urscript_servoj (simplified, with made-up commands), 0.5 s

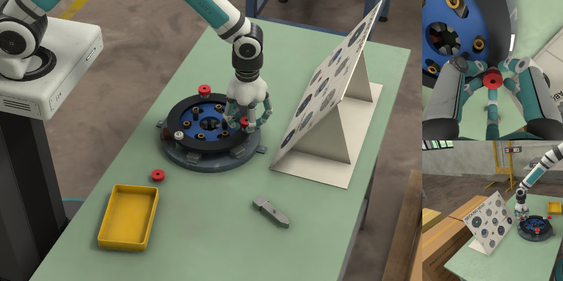R joints -14 38 100 0 42 39, 594 137 892, 0 0 -100, 91 -42 0, 40, tips 0 -28 146, 27 -9 146, 17 23 146, -16 23 146, -27 -9 146. Torso joints 698. Base. Camera 963 -1196 2108, -24 69 -68, 95 31 -2
servoj([-0.2498, 0.6686, 1.7373, -0.0010, 0.7346, 0.6797])
rq_move(190)
set_thumb([0.000, -0.028, 0.146])
set_index([0.027, -0.009, 0.146])
set_middle([0.017, 0.023, 0.146])
set_ring([-0.016, 0.023, 0.146])
set_little([-0.027, -0.009, 0.146])
set_torso([0.698])
set_base([0.000, 0.000, 0.0000])

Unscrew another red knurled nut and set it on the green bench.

servoj([-0.2480, 0.6678, 1.7378, 0.0036, 0.7349, 1.7179])
rq_move(189)
set_index([0.028, -0.009, 0.147])
set_ring([-0.017, 0.023, 0.146])
set_base([0.000, 0.000, -0.0001])
